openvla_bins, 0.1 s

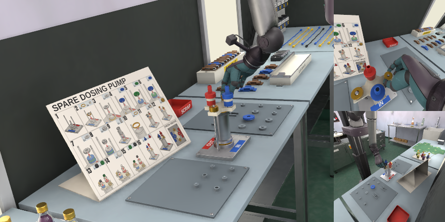R 189 -53 1314, -34 92 21, -21 -29 93, 13, tips 15 27 124, 15 67 126, 7 43 74, -10 40 66, -21 39 59. Base. Camera 1369, -13 -94 -32

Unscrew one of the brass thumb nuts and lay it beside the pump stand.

128 128 128 128 125 126 0 128 132 127 129 124 126 128 128 127 128 128 127 128 128 127 128 128 128
